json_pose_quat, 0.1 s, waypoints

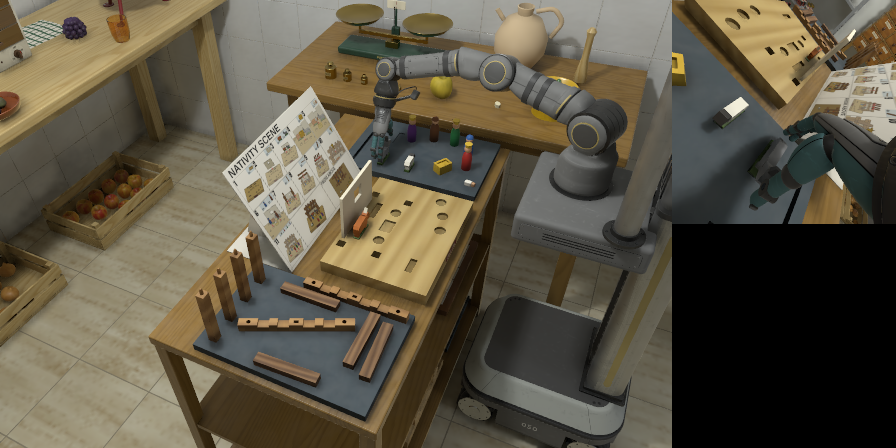R 602 -34 70, 1 -23 -97, -1 97 -23, 81, tips 13 -9 104, 18 87 105, 3 87 105. Base. Camera 35 1281 1052, 37 -65 -67, -89 -45 -5
{"arm": {"position": [0.602, -0.034, 0.070], "rotation": [0.004, -0.004, 0.994, -0.114], "gripper": 0.081, "thumb": [0.013, -0.009, 0.104], "index": [0.018, 0.087, 0.105], "middle": [0.003, 0.087, 0.105]}, "base": [0.000, 0.000, 0.000]}

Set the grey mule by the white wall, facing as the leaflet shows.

{"arm": {"position": [0.602, -0.034, 0.062], "rotation": [0.001, 0.000, 0.994, -0.111], "thumb": [0.013, -0.008, 0.104], "index": [0.018, 0.086, 0.105]}}
